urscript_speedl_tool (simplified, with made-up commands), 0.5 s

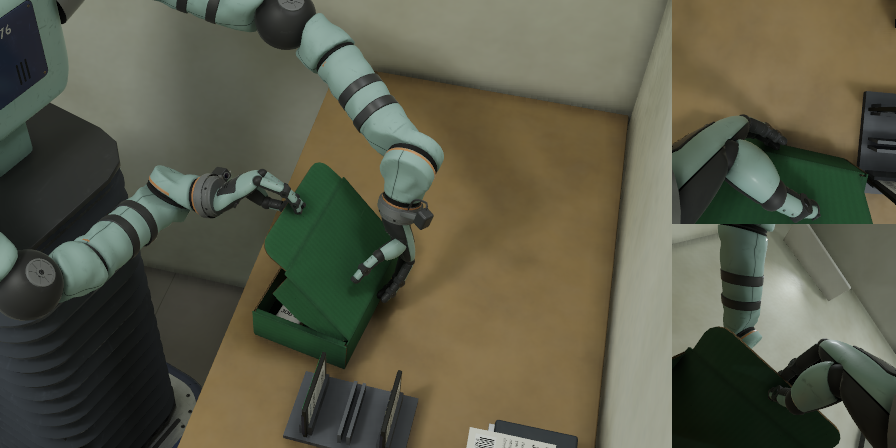R -56 1023 932, 89 35 -30, 32 -94 -14, 0, tips 14 36 103, 18 44 106, 6 45 105. L 57 1129 871, -62 55 -56, -51 -82 -24, 71, tips 12 2 104, 18 -80 106, 5 -82 105. Base. Camera 1211, 0 75 66, 100 0 0

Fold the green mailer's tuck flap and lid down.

right: speedl(in_tool([0.000, 0.004, 0.004, -0.59, -0.01, -0.05]), a=5)
right: rq_move(255)
right: set_thumb([0.000, 0.000, 0.000])
right: set_index([0.000, 0.000, 0.000])
right: set_middle([0.000, 0.000, 0.000])
left: speedl(in_tool([0.001, 0.000, 0.000, 0.00, 0.00, 0.00]), a=5)
left: rq_move(40)
left: set_thumb([0.000, 0.000, 0.000])
left: set_index([0.000, 0.000, 0.000])
left: set_middle([0.000, 0.004, 0.002])
set_base([0.001, 0.000, 0.000])
